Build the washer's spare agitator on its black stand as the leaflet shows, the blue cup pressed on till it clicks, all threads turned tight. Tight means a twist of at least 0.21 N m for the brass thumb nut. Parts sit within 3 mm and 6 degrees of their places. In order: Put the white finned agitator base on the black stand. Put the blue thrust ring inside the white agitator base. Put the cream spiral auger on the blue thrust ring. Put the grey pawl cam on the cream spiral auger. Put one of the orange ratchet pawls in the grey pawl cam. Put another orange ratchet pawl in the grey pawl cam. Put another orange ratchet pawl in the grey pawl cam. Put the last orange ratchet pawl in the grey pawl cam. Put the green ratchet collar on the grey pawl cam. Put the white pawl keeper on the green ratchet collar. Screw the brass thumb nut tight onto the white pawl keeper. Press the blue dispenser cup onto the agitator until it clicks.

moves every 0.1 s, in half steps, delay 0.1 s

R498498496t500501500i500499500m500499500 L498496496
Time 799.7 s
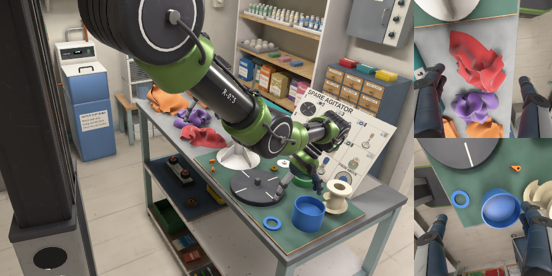C530 R577667453500600500595500532126t500425646i512574647m488574647e532585404 L501667581500600500405500468126t500575645i512426647m488426647e474595513

R497496515508506498500t500509500i500491500m500491500 L507478514509502495500
R494492541519516497500t500512500i500488500m500488500 L522452538520502487500
R490488564529524496500t500511500i500489500m500489500 L533430555533504481500
R489484571536530495500t500510499i500490499m500490499 L535422554539506475500
R493478548538530494500t500511500i500489500m500489500 L531426529541506474500
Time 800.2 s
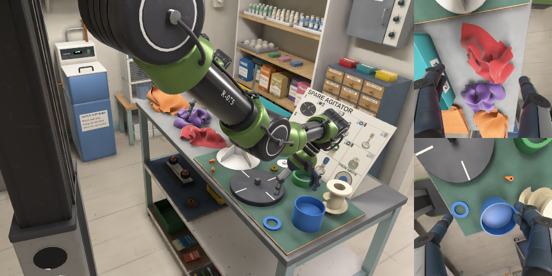C530 R576666461502600510597496524107t500437646i512561647m488561647e530586404 L505660587507599511405510470126t500575645i512426647m488426647e474595512

R499470512539532493500t500511500i500489500m500489500 L523434497543506474500
R506460468539530493500t500512500i500488500m500488500 L515454450536504475500
R510450432541530492500t500511500i500489500m500489500 L505482405527502477500
R512444410540530491500t500511500i500489500m500489500 L497510376514502484500
R512442401539530489500t500501500i500499500m500499500 L492532362505502488500
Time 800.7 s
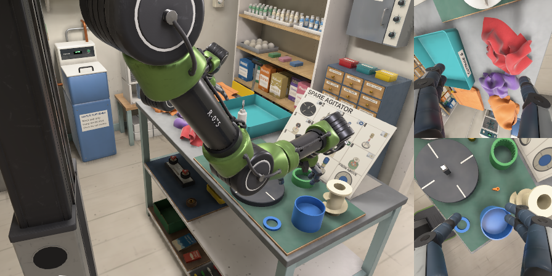C530 R578658458513592537599488497072t500455646i512544647m488544647e518602386 L509651580524590535408533478126t500575645i512426647m488426647e464608492

R513442399538530487500t500511499i500491499m500491499 L490546363498502492500
R512442397537530488500t500504500i500496500m500496500 L487552365495502494500
R515440393537530488500t500505500i500495500m500495500 L483554367491502496500
R517438392536532486500t500509499i500492500m500492500 L481554366489502497500
R517436388536532486500t500501500i500499500m500499500 L478554365488502499500
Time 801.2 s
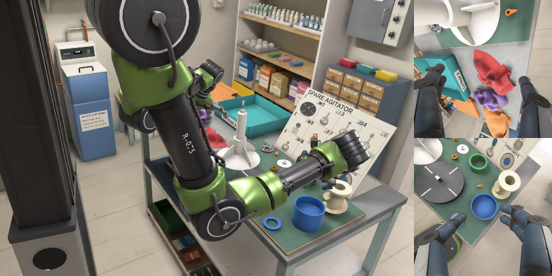C530 R582646439529579555595483473057t500463646i512537647m488537647e503611369 L507661553529590532409536478126t500575645i512426647m488426647e452613472

R516436386534534487500 L474554367487500500500
R517434384533534485500 L470552367487500500500
R517432381531536486500 L464550368486500503500
R519430380528538485500t500499500 L460548370486502503500
R519428380528538488500 L454544371484502504500
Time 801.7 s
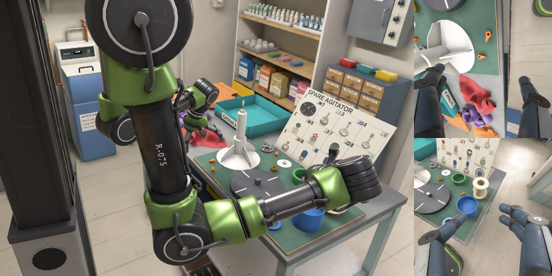C530 R586633418548563561585484450057t500463646i512536647m488536647e492613361 L502671528528593525409534476126t500575645i512426647m488426647e442614460

R517428381526538489500 L448542372485500506500
R516426382524538490500 L442540375485500506500
R511424382520536490500 L436536376486500507500
R507422382516536492500 L431532378486500507500
R503420384513534495500 L424528382485498510500
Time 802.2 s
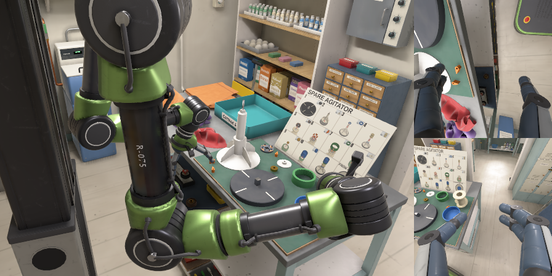C530 R590617391569548554566490426057t500462645i512537647m488537647e482614359 L490680500524596515408527473126t500575645i512426647m488426647e423610448

R499418384512532496500 L416526386486498512500
R497418385511532499500 L408520392486498512500
R497418385511532499500 L403516395487498514500
R498418386511532499500 L399512404488498515500
R499418388509532500500 L400506414489498514500
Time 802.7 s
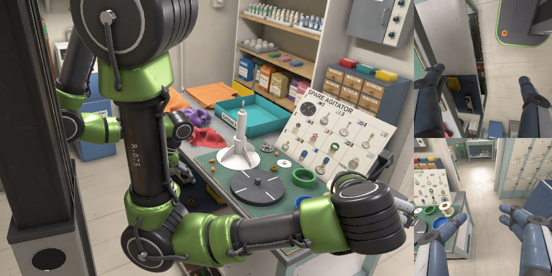C530 R591600367580544542548496412057t500462645i512537647m488537647e483614358 L472684477515599507406516469126t500575645i512426647m488426647e404603446

R500426399509530500500 L421504437492498511500
R499438415507526501500 L450500465
R498456440504518500500 L478500484497500504500
hold
hold
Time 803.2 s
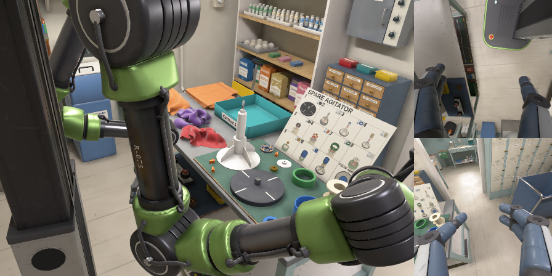C530 R591588351585542530534500406057t500462645i512537647m488537647e488614354 L462684469510599504406511468126t500575645i512426647m488426647e396599447

hold
R498498501500502500500
hold
hold
hold
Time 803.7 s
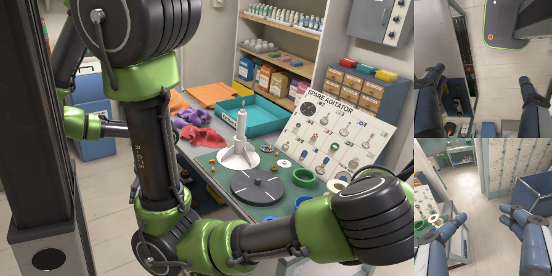C530 R591588351586542529532500405057t500462645i512537647m488537647e488614354 L462684469510599503406510468126t500575645i512426647m488426647e396599447

B500504501
B500511502
B501518504
R496496509 B501525505
B501532506
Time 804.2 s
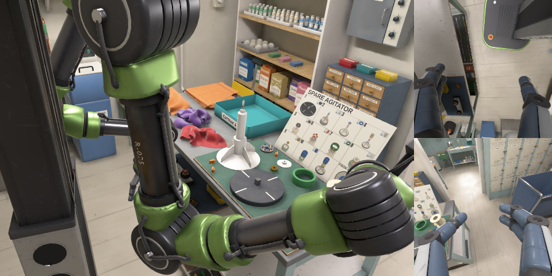C530 R590588358585542530533500406057t500462645i512537647m488537647e487614362 L460684475510599504406510467126t500575645i512426647m488426647e394599453

B502539507
B502544509
B502549510
B502554511
B502559512
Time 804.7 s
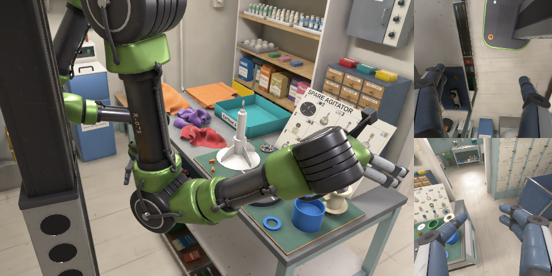C530 R584588387584542533537500407057t500462645i512537647m488537647e481614387 L450684500509599504407510464126t500575645i512426647m488426647e385599475

B501562513
B502565513
B502567513
B502569514
B502570514
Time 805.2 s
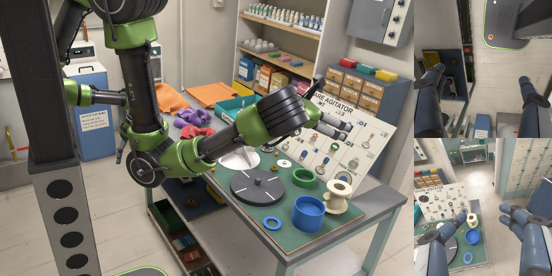C530 R573588429582542537541500409057t500462645i512537647m488537647e471614423 L434684534509599504409510459126t500575645i512426647m488426647e370599506

L498500501 B503570514
B502568514
B502567513
B502565513
B502561512
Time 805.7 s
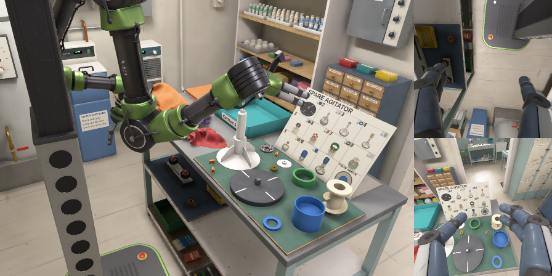C530 R562588467581542541545500411057t500462645i512537647m488537647e461614452 L418685566509599504411510455126t500575645i512426647m488426647e357599532

B502557512
B502553511
B502549510
B501543508
B501537507
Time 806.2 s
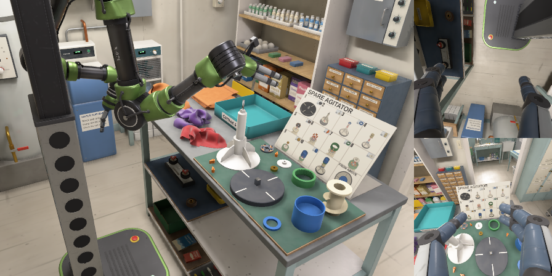C530 R550588500579542544549500413057t500462645i512537647m488537647e450614482 L402685593509599505413510451126t500575645i512426647m488426647e343599557

B501530506
B501524505
B501517503
B500509502
hold
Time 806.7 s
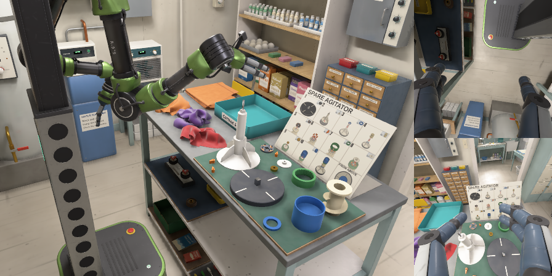C530 R544588516578542546551500414057t500462645i512537647m488537647e443614498 L395685606509599505414510450126t500575645i512426647m488426647e335599570

hold
hold
hold
hold
hold
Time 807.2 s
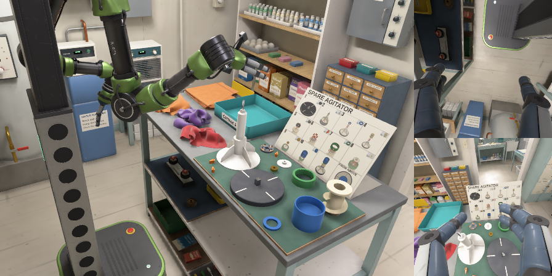C530 R545588514578542546551500414057t500462645i512537647m488537647e443614498 L395684605509599505414510450126t500575645i512426647m488426647e335599570

R497500504 L499504503
R498512501e500514500 L498514501e500514500
R499530498e500532500 L499530498e500532500
R499550498e498548501 L499548498e500548500
R499562498e495556503 L500562500e501556502
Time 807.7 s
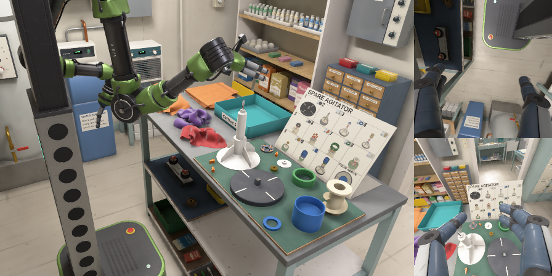C530 R545592515578542546551500414057t500462645i512537647m488537647e443617498 L395689605509599505414510450126t500575645i512426647m488426647e335603570

R498564501e495556503 L498566501e503558501
R498562501e496556502 L498562501e503556501
R498556501e498556501 L498558501e500556500
R498548501e504556498 L500548500e497554499
R498532501e508546498 L500532500e496544497
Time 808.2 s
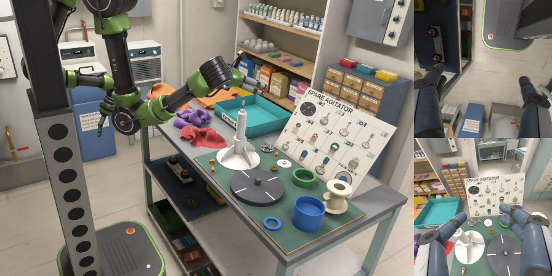C530 R545604515578542546551500414057t500462645i512537647m488537647e442627498 L395700605509599505414510450126t500575645i512426647m488426647e335612570

hold
hold
hold
hold
R482538518
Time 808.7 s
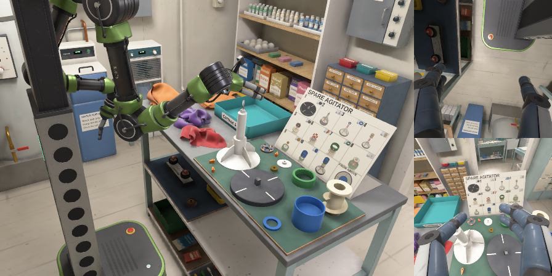C530 R545607515578542546551500414057t500462645i512537647m488537647e443632498 L395703605509599505414510450126t500575645i512426647m488426647e335617570

R469576536
R455608552
R451616557
R448620561
R448620561
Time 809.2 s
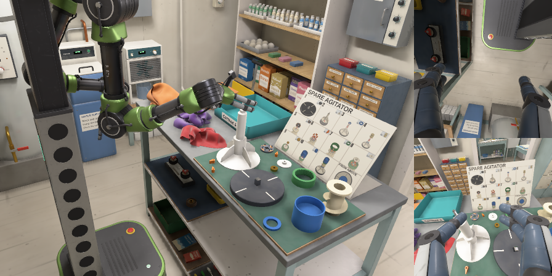C530 R538623523578542546551500414057t500462645i512537647m488537647e429633502 L395703605509599505414510450126t500575645i512426647m488426647e335617570

R450622560
R451620557
R458606549
R464584539
R476554524500498500500
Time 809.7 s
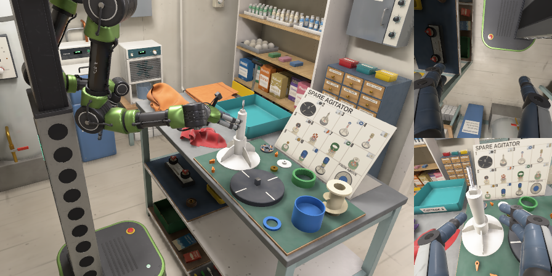C530 R528648535578542546551500414057t500462645i512537647m488537647e408629504 L395703605509599505414510450126t500575645i512426647m488426647e335617570

hold
R496510505
hold
hold
hold
R518506513
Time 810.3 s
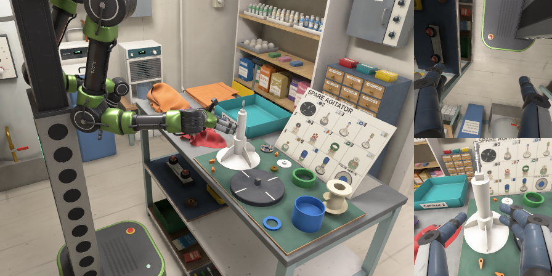C530 R527651536578542547551500414057t500462645i512537647m488537647e406628504 L395703605509599505414510450126t500575645i512426647m488426647e335617570

R536512526
R549514533
R552512532
R548510527
R539508523
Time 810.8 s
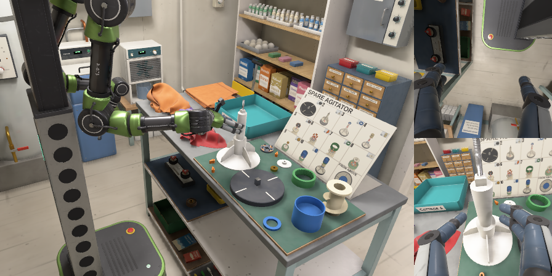C530 R535654542578542547551500414057t500462645i512537647m488537647e414631501 L395703605509599505414510450126t500575645i512426647m488426647e335617570

R526504516
hold
hold
Rt500504500i500496500m500496500
Rt500512500i500488500m500488500
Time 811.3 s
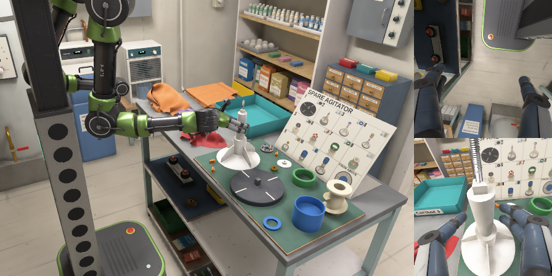C530 R538654544578542547551500414057t500462645i512537647m488537647e418631500 L395703605509599505414510450126t500575645i512426647m488426647e335617570

Rt500512500
Rt500512500i500488500m500488500
Rt500504499i500497499m500497499
R498500501t500514495i500489497m500489497
Rt500525489i500480493m500480493
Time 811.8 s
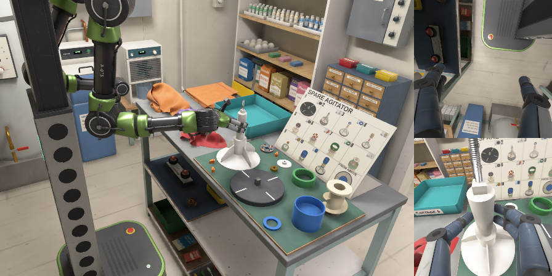C530 R539655544578542547551500414031t500477644i512525646m488524646e418631500 L395703605509599505414510450126t500575645i512426647m488426647e335617570

Rt500533483i500472489m500473489
Rt500531484m500473489
Rt500531484i500471489m500472489
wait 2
R502472483
R509444464
R519424432
R526418406
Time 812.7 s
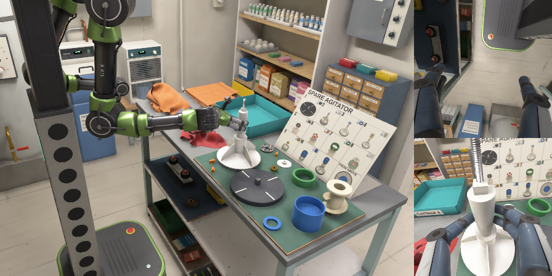C530 R540649540578542547551500414028t500479644i512524646m488523646e420632501 L395703605509599505414510450126t500575645i512426647m488426647e335617570

R531424385
R533430375499502498500
R531442367
R531456363
R530478361
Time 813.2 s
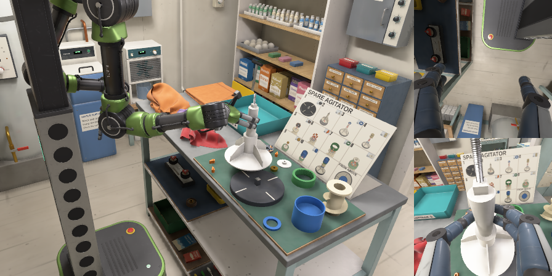C530 R546636515578542546551500414028t500479644i512524646m488524646e433633502 L395703605509599505414510450126t500575645i512426647m488426647e335617570

R527500365
R524524389
R519538418
R512532453
R505518479498502501500
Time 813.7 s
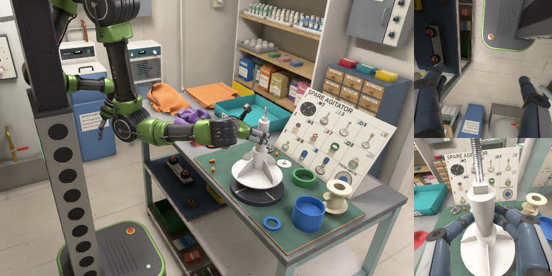C530 R551639495578542546551500414028t500479644i512524646m488524646e442632497 L395703605509599505414510450126t500575645i512426647m488426647e335617570

R499504494
hold
hold
hold
hold
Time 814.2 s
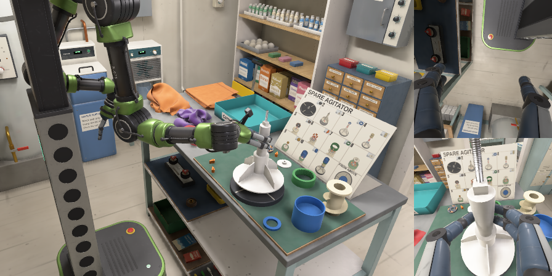C530 R552641493578543545550500414028t500479644i512524646m488524646e444632496 L395703605509599505414510450126t500575645i512426647m488426647e335617570

hold
hold
R496496500
hold
Rt500530486i500471488
hold
R496496502
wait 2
R499498503
R499500503
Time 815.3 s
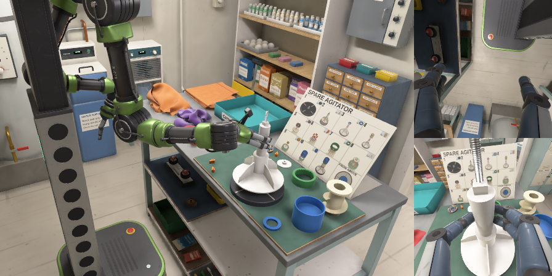C530 R552641493578543545550500414028t500479644i512524646m488523646e443632496 L395703605509599505414510450126t500575645i512426647m488426647e335617570

R499504503
R499508503
R498512501
R496514502
R496520502
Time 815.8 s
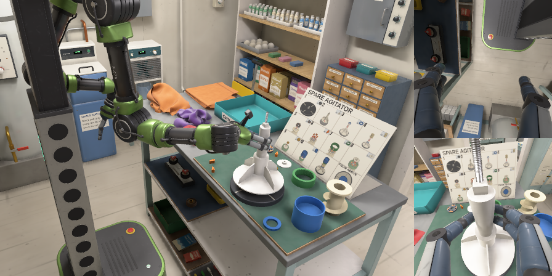C530 R552643494578543545550500414028t500479644i512524646m488523646e443632496 L395703605509599505414510450126t500575645i512426647m488426647e335617570

R496526502
R498532501
R497532499
R496524500
R496512500
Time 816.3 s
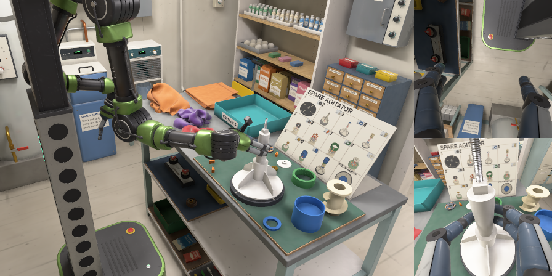C530 R552650494578542546550500414028t500479644i512524646m488523646e443632496 L395703605509599505414510450126t500575645i512426647m488426647e335617570

hold
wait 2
R498504501t500522491i500474490m500477493
Rt500507501i500491500m500492501
Rt500483507i500519505m500521506
R499504503t500459505i500540503m500544502
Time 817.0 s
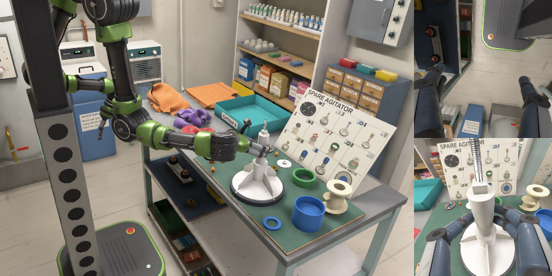C530 R552650494579542545550499414030t500477645i512524647m488524647e443632496 L395703605509599505414510450126t500575645i512426647m488426647e335617570

Rt500454501i500546499m500539501
Rt500464496m500528496
Rt500481495i500519495m500518495
Rt500490497m500512497
Rm500508498
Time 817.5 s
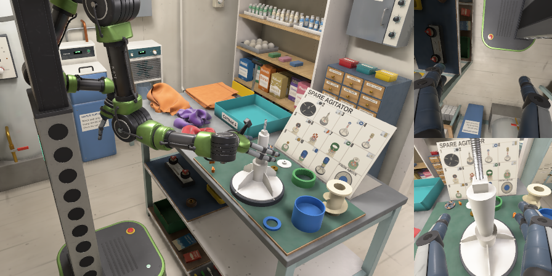C530 R552650494578543545550500414126t500428646i512572647m488571647e442632496 L395703605509599505414510450126t500575645i512426647m488426647e335617570

R487498493
R471496483
R457498468498504505500t500508500i500491500m500492500
R451504453493510513500t500512500i500487500m500488500
R462514448489516522500i500488500m500489500
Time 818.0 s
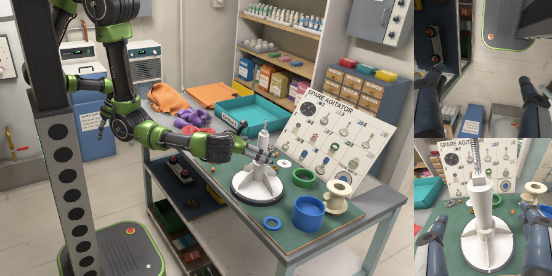C530 R548650491578544544549500413124t500429646i512569647m488570647e441632497 L395703605509599505414510450126t500575645i512426647m488426647e335617570

R483524450486520530500t500510499i500489499m500490499
R501530454486524534500t500510500i500488500m500489500
R514532457485524537500t500511500i500488500m500489500
R519536459485526537500t500511500i500487499m500488500
R521538458485526537500t500511500i500488495m500489498
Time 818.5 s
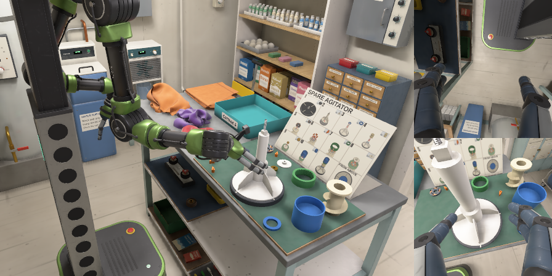C530 R545656480572563529536500407089t500446646i512551647m488553647e441632497 L395703605509599505414510450126t500575645i512426647m488426647e335617570

R522538455488526538500t500511495i500487490m500489494
R522540451490524537500t500511491i500490489m500488488
R525544449491524539500t500512485i500496493m500492491
R524546447492526538500t500505493i500497494m500496493
R524546447493526539500t500504493m500497495
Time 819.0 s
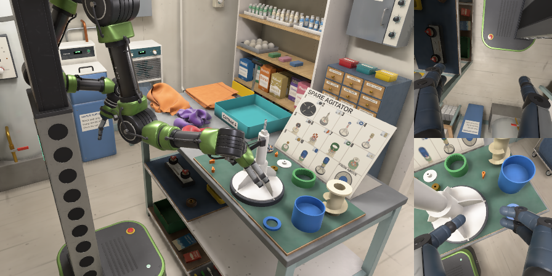C530 R550665470556582512520500402055t500463635i512535635m488535636e448631492 L395703605509599505414510450126t500575645i512426647m488426647e335617570

R524546447495526539500t500501500i500497498m500498498
R525544449495524539500t500507498i500495498m500494498
R524540451497524538500t500502500i500499500m500499500
R522538455498526539500t500500498i500501500m500500499
R520536456500526538500m500502499
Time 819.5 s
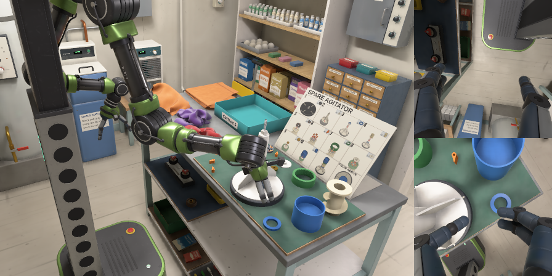C530 R555675460533594501502500400046t500468632i512531632m488531633e461628485 L395703605509599505414510450126t500575645i512426647m488426647e335617570

R521536458502526539500i500502500
R521534458504524538500
R518530461504522534500
R515526468503518528500
R509518478502514521500
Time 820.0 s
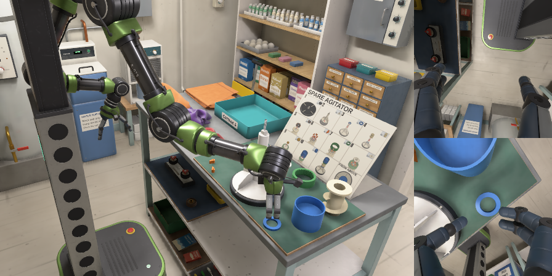C530 R559683451507600500485501401050t500466631i512533632m488533632e476620477 L395703605509599505414510450126t500575645i512426647m488426647e335617570

hold
hold
hold
hold
hold
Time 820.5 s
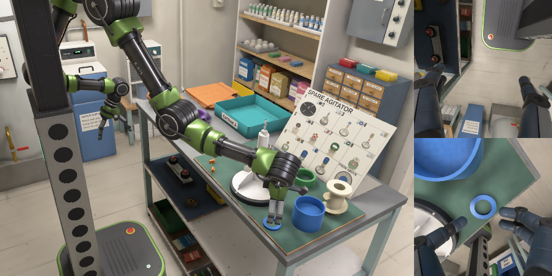C530 R560685449499600500480500402050t500466631i512533632m488533632e482615474 L395703605509599505414510450126t500575645i512426647m488426647e335617570

R497514499
R496530500499500498500
R496540500
R496540502
R496536502
